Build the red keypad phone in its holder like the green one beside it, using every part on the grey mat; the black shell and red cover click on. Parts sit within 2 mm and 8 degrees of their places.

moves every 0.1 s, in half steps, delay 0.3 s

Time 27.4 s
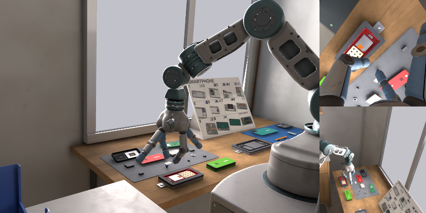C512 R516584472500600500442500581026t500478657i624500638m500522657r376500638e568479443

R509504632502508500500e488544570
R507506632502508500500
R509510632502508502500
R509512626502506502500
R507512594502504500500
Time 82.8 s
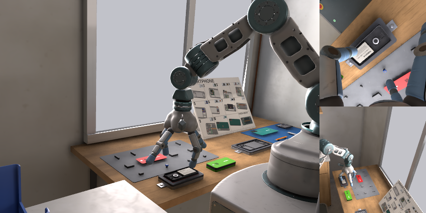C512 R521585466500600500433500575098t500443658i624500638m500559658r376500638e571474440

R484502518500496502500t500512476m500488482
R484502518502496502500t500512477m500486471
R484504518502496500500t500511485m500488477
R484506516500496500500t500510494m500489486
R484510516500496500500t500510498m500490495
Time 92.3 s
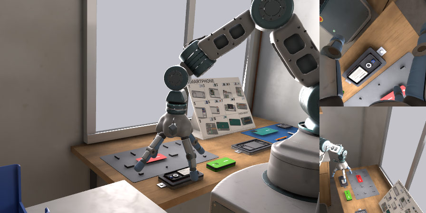C512 R515583448500600500438500579161t500410658i624500638m500590658r376500638e568472433

R480496555t500511500m500489500
R478498557500502500500t500512500m500488500
R478498557t500512500m500488500e487520526
R478500557t500511500m500489500
R480502557t500512500m500488500
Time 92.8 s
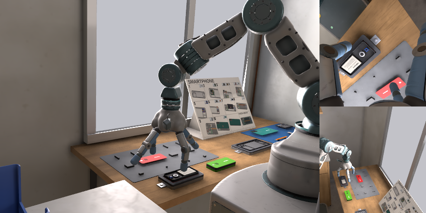C512 R510583460500600500439500579124t500429658i624500638m500572658r376500638e564475439

R478504557t500512500m500488500
R478508557t500512500m500488500
R478510557500502502500t500512500m500488500
R478510557t500512500m500488500
R478510557502502500500t500512500m500488500
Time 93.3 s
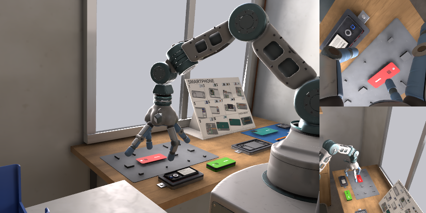C512 R504583476500600500439500579088t500448658i624500638m500555658r376500638e559481447

R481510546t500513500m500487500
R488508532t500513500m500487500
R494504517t500506500m500488500
Rt500504500m500494500
R498500502t500502499m500498499
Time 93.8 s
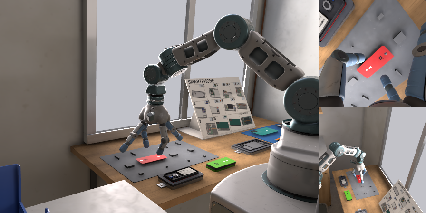C512 R499586489500600500440500580050t500467658i624500638m500537658r376500638e553486455

Rt500505498i497500502m500495498r502500502
R500500500t500501500i500500499m500498500r501500500
R500508498i501500499r500500499
R500522500r499500499
R500530500e498520502
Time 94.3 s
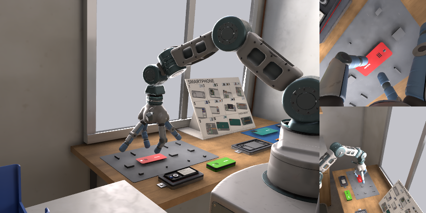C512 R499586490500600500440500580037t500473657i622500639m500529657r377500639e552487456

R500528500e496518502
R500520500
R500514500
R500508500
hold
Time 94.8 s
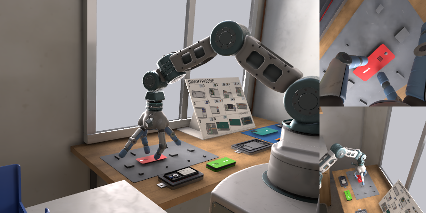C512 R499592490500600500440500580038t500472658i624500638m500529658r376500638e551490456

hold
hold
Rt500505500m500495500
hold
Rt500506500m500494500
Rt500506500m500494500
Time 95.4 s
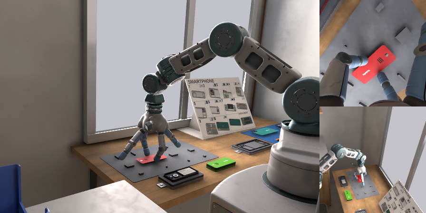C512 R499594490500600500440500580038t500472658i624500638m500529658r376500638e551491457

Rt500506500m500494500
Rt500502499m500498499
Rt500505497i496500503m500493496r503500503
Ri493500506r507500506
hold
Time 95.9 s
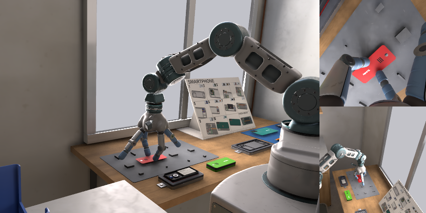C512 R499593490500600500440500580027t500478659i624500638m500523659r376500638e551490457

Ri494500505r507500505
Ri493500505r507500505
Ri493500505r507500505
Ri493500505r506500504
R500500502i495500504r506500504
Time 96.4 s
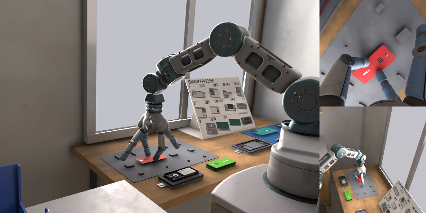C512 R499594490500600500440500580027t500478658i618500643m500524658r383500644e551491457

R500494502i495500503
R502486498
R510468485
R522456467
R540462445500498500500
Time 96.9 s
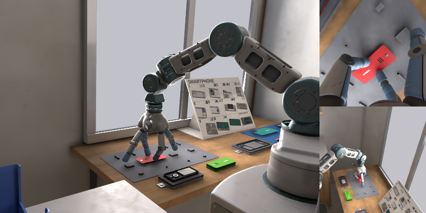C512 R499593490500600500440500580027t500478658i608500650m500524658r392500650e551490457

R553480423
R561492414
R561498414e548468448
R561506414498498498500e546476448
R557510417
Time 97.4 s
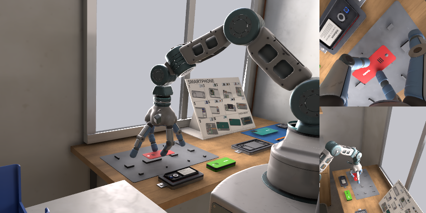C512 R509585476500600501439499579027t500478658i606500651m500524658r393500651e563478445

R543510437498498500500
R526506463
R512504484
R504500496
R500500500
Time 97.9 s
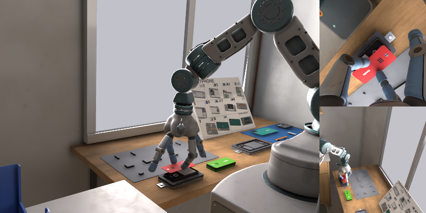C512 R523586456499600501438499579027t500478658i606500651m500524658r393500651e573473435

hold
hold
R500508500
R500516500
R500516500
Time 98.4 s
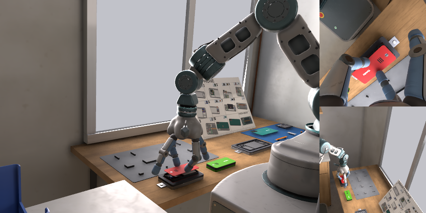C512 R523587455500600500438500579027t500478658i606500651m500524658r393500651e573473434

R500510500
hold
hold
R500508500
R500514500
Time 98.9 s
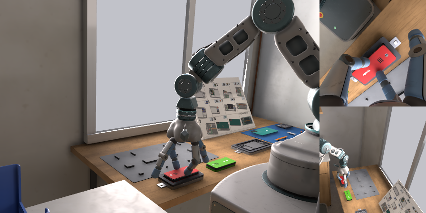C512 R523589455500600500438500579027t500478658i606500651m500524658r393500651e571474435

R500518500
R502522500
R502526500
R502528498
hold
